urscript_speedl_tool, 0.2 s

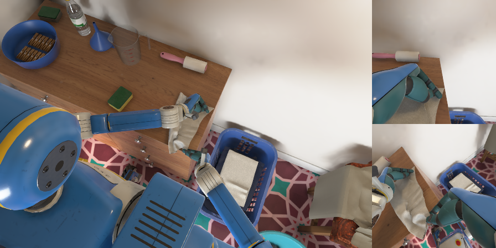R 22 945 261, -72 47 51, 65 70 29, 0, tips 15 39 126, 16 53 126, 6 45 63. L 109 978 457, 70 71 -6, -8 0 -100, 0, tips 11 -57 115, 20 -33 118, 6 -47 62. Base. Camera 1791, 2 93 37, 100 -2 0

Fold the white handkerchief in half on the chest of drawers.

speedl(in_tool([0.000, 0.000, 0.000, 0.00, 0.00, 0.00]), a=5) # right
rq_move(255) # right
set_thumb([0.000, 0.000, 0.000]) # right
set_index([0.000, 0.000, 0.000]) # right
set_middle([0.000, 0.000, 0.000]) # right
speedl(in_tool([0.000, -0.002, 0.009, 0.00, 0.00, 0.00]), a=5) # left
rq_move(255) # left
set_thumb([-0.004, 0.029, 0.015]) # left
set_index([-0.003, -0.023, 0.013]) # left
set_middle([-0.001, 0.003, -0.005]) # left
set_base([0.000, 0.000, 0.00])
